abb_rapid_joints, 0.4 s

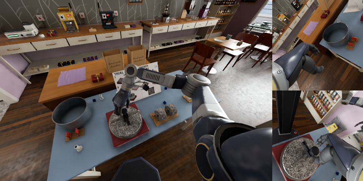R joints 23 81 -85 81 116 -84 -76, 405 -6 215, -1 0 -100, -67 75 0, 47, tips 15 16 125, 24 78 125, 7 77 126, -10 40 66, -21 39 60. L joints 95 76 -57 68 90 -89 -45, 372 601 285, -2 -1 -100, -97 25 2, 52, tips 15 -14 125, 24 -80 125, 6 -80 125, -10 -40 66, -22 -39 60. Torso joints 630. Base. Camera 111 -15 691, 67 -15 -73, -21 -98 0
T_ROB_R: MoveAbsJ [23.0,80.9,-85.0,80.8,116.1,-83.8,-75.6], vmax, fine, tool0;
T_ROB_R: g_MoveTo 46.8;
T_ROB_R: Set_thumb [15.0,15.8,124.6];
T_ROB_R: Set_index [23.6,77.8,125.2];
T_ROB_R: Set_middle [6.8,77.5,125.6];
T_ROB_R: Set_ring [-10.0,40.2,66.1];
T_ROB_R: Set_little [-21.2,38.9,59.8];
T_ROB_L: MoveAbsJ [94.9,75.9,-57.0,68.2,90.3,-89.4,-45.1], vmax, fine, tool0;
T_ROB_L: g_MoveTo 51.7;
T_ROB_L: Set_thumb [15.4,-13.6,124.5];
T_ROB_L: Set_index [23.6,-80.2,125.1];
T_ROB_L: Set_middle [6.3,-80.4,125.4];
T_ROB_L: Set_ring [-10.5,-40.1,66.1];
T_ROB_L: Set_little [-21.6,-38.9,60.2];
Set_torso [630.3];
Set_base [0.0,0.0,0.0];

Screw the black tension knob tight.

T_ROB_R: MoveAbsJ [23.1,79.5,-85.7,80.7,114.7,-83.0,-76.7], vmax, fine, tool0;
T_ROB_R: g_MoveTo 47.1;
T_ROB_R: Set_thumb [14.7,15.4,124.6];
T_ROB_R: Set_index [23.2,77.7,125.2];
T_ROB_R: Set_middle [6.8,77.6,125.6];
T_ROB_R: Set_ring [-10.1,40.2,66.1];
T_ROB_R: Set_little [-21.0,38.8,59.8];
T_ROB_L: g_MoveTo 51.6;
T_ROB_L: Set_thumb [15.4,-13.7,124.5];
T_ROB_L: Set_index [23.5,-80.0,125.1];
T_ROB_L: Set_middle [6.5,-80.7,125.3];
T_ROB_L: Set_ring [-10.5,-40.2,66.0];
T_ROB_L: Set_little [-21.1,-38.2,59.7];
Set_base [0.0,0.1,0.0];
